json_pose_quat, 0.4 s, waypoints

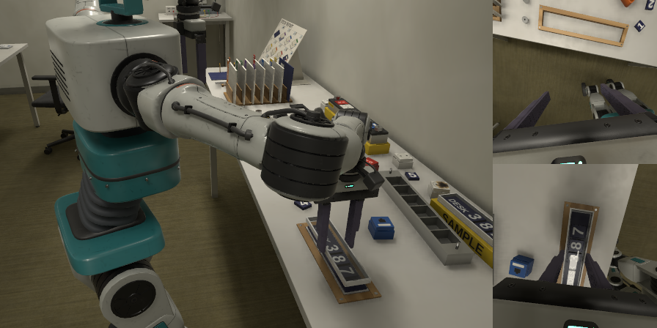R 352 -384 38, 0 0 -100, -94 33 0, 51. L 337 283 244, 0 0 -100, 0 -100 0, 128. Base. Camera -151 -856 568, 46 76 -46, 86 -51 0
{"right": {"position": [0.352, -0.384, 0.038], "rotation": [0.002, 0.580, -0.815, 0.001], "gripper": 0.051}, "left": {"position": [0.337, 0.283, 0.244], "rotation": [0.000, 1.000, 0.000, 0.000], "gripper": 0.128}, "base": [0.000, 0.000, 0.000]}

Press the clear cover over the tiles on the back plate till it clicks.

{"right": {"position": [0.353, -0.384, 0.036], "rotation": [0.007, 0.579, -0.815, -0.003], "gripper": 0.041}}
